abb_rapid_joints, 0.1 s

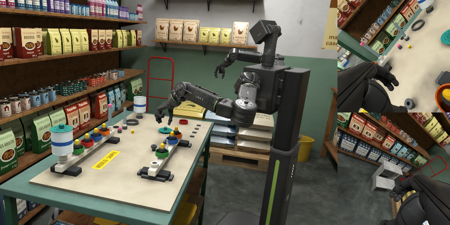R joints 131 74 -122 104 77 -66 44, 531 -400 265, 0 0 -100, 98 -21 0, 43, tips 12 12 104, 20 67 105, 6 67 106, -8 33 56, -18 33 50. L joints 116 121 -108 124 72 -65 14, 341 503 160, 0 3 -100, -99 -15 -1, 37, tips 12 -14 105, 20 -63 105, 5 -63 106, -8 -34 55, -18 -33 50. Torso joints 753. Base. Camera -483 1581 598, 57 -77 -28, -79 -61 5
T_ROB_R: MoveAbsJ [131.0,73.9,-122.4,103.6,77.4,-66.4,43.5], vmax, fine, tool0;
T_ROB_R: g_MoveTo 42.5;
T_ROB_R: Set_thumb [12.3,11.9,104.4];
T_ROB_R: Set_index [19.6,66.8,105.4];
T_ROB_R: Set_middle [5.6,67.2,105.6];
T_ROB_R: Set_ring [-8.0,33.5,55.6];
T_ROB_R: Set_little [-17.7,32.8,49.8];
T_ROB_L: MoveAbsJ [116.1,120.8,-108.3,123.6,71.5,-64.8,13.6], vmax, fine, tool0;
T_ROB_L: g_MoveTo 37.0;
T_ROB_L: Set_thumb [12.2,-13.8,104.9];
T_ROB_L: Set_index [20.1,-63.4,105.5];
T_ROB_L: Set_middle [5.3,-63.4,105.7];
T_ROB_L: Set_ring [-8.2,-34.0,55.3];
T_ROB_L: Set_little [-17.7,-32.8,50.2];
Set_torso [752.6];
Set_base [0.0,0.0,0.0];

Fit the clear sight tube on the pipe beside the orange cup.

T_ROB_R: MoveAbsJ [130.9,73.9,-122.4,103.6,77.4,-66.3,43.5], vmax, fine, tool0;
T_ROB_R: g_MoveTo 42.3;
T_ROB_R: Set_thumb [12.3,11.8,104.4];
T_ROB_R: Set_index [19.6,66.9,105.4];
T_ROB_R: Set_middle [5.6,67.3,105.5];
T_ROB_R: Set_little [-17.5,32.5,49.8];
T_ROB_L: MoveAbsJ [118.0,107.0,-114.2,118.0,67.4,-62.1,26.1], vmax, fine, tool0;
T_ROB_L: g_MoveTo 36.2;
T_ROB_L: Set_thumb [12.4,-14.1,104.7];
T_ROB_L: Set_index [20.1,-63.5,105.4];
T_ROB_L: Set_middle [5.3,-63.5,105.7];
T_ROB_L: Set_ring [-8.2,-34.0,54.6];
T_ROB_L: Set_little [-17.4,-32.8,50.4];
Set_base [0.0,-0.1,0.0];
